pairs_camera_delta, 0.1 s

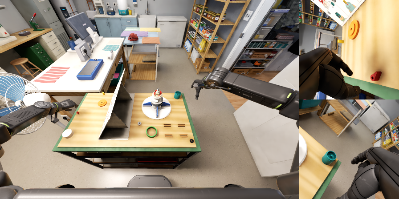R 278 -47 619, 0 66 75, 0 -75 66, 61, tips 13 -11 103, 12 89 104, 6 37 62, -8 34 56, -18 32 50. L -557 64 727, -35 31 89, -70 54 -46, 13, tips 12 -21 105, 13 -58 106, 6 -36 62, -8 -34 56, -18 -33 50. Base. Head 0 49. Camera 667, 0 -66 -75

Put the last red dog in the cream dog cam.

R: position x=+0 y=+0 z=+0 thumb thumb_x=+0 thumb_y=+0 thumb_z=+0 index index_x=+0 index_y=+0 index_z=+0 middle middle_x=+0 middle_y=+0 middle_z=+0 ring ring_x=+0 ring_y=+0 ring_z=+0 little little_x=+0 little_y=+0 little_z=+0 | L: position x=+0 y=+13 z=+11 rotation rx=+0.0 ry=-0.1 rz=+0.0 grip=-1 thumb thumb_x=+0 thumb_y=+0 thumb_z=+0 index index_x=+0 index_y=+0 index_z=+0 middle middle_x=+0 middle_y=+0 middle_z=+0 ring ring_x=+0 ring_y=+0 ring_z=+0 little little_x=+1 little_y=+0 little_z=-1 | base forward=+0 left=+0 turn_left=+0.0 | head pan=+0.1 tilt=+0.0
